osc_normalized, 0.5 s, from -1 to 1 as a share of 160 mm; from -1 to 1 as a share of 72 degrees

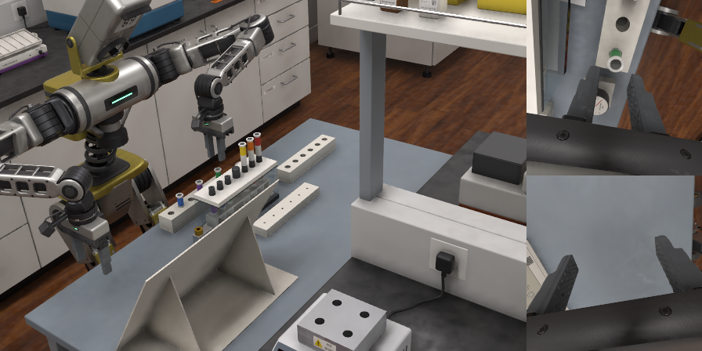R 380 -380 122, 0 0 -100, -100 0 0, 80. L 307 139 130, 0 0 -100, -100 0 0, 29. Base. Camera 1506 -1112 1071, -55 66 -51, 79 60 -7

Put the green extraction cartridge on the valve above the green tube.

[0.000, 0.000, 0.000, 0.000, 0.000, 0.000, -0.47, -0.011, 0.004, -0.124, 0.000, 0.000, 0.000, 0.47, 0.000, 0.000, 0.000]
